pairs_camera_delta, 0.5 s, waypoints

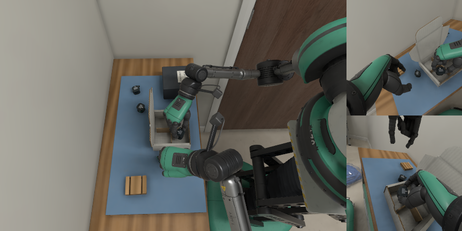R 23 63 803, 5 74 67, -69 51 -51, 11, tips 15 29 124, 15 64 125, 7 45 63, -10 42 56, -22 42 51. L 7 124 654, 3 27 96, 99 13 -7, 25, tips 15 -19 124, 15 -74 126, 6 -43 74, -10 -41 66, -21 -39 60. Base. Camera 799, 1 -50 -87

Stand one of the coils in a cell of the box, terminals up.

R: position x=-1 y=+18 z=+31 grip=-11 thumb thumb_x=+1 thumb_y=+10 thumb_z=-2 index index_x=+1 index_y=-10 index_z=-2 middle middle_x=+0 middle_y=+0 middle_z=+0 ring ring_x=-1 ring_y=+0 ring_z=+1 little little_x=+0 little_y=+0 little_z=+0 | L: position x=+0 y=+0 z=+0 grip=-1 thumb thumb_x=+0 thumb_y=+0 thumb_z=+0 index index_x=+0 index_y=+0 index_z=+0 middle middle_x=+0 middle_y=+0 middle_z=+0 ring ring_x=+0 ring_y=+0 ring_z=+0 little little_x=-1 little_y=+0 little_z=+0 | base forward=+0 left=+0 turn_left=+0.0
